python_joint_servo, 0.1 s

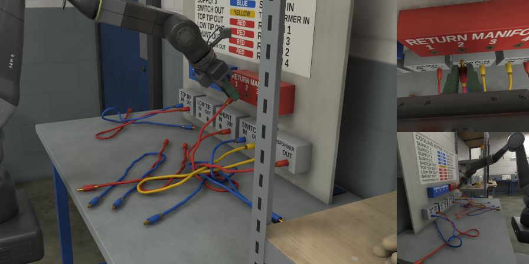R joints 7 27 78 9 34 -12, 682 -121 211, 66 0 -75, 0 -100 0, 13. Torso joints 366. Base. Camera 60 -1128 498, 44 84 -31, 89 -46 1
arm.servo_j([0.120, 0.474, 1.361, 0.149, 0.590, -0.212])
arm.gripper.move(0.013)
torso.move(0.366)
base.move(0.000, 0.000, 0.000)

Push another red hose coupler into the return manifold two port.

arm.servo_j([0.116, 0.499, 1.292, 0.109, 0.729, -0.172])
arm.gripper.move(0.000)
